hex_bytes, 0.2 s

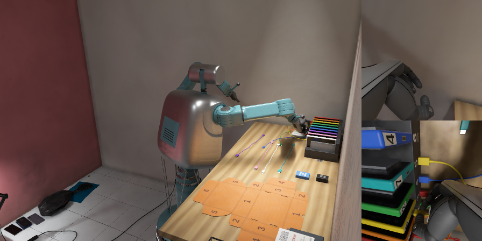R 808 722 1790, 94 8 33, -10 99 4, 2, tips 17 34 107, 19 57 108, 6 45 63. L 389 614 2065, 61 79 8, 13 0 -99, 10, tips 17 -29 106, 17 -65 108, 6 -43 74. Base. Camera 804, -2 34 94, 100 5 0

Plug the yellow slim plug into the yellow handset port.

80A80C8088697F779AFFF8008008008027F47F8800800800800800800800800800E3A800800800800800800800800800800800800
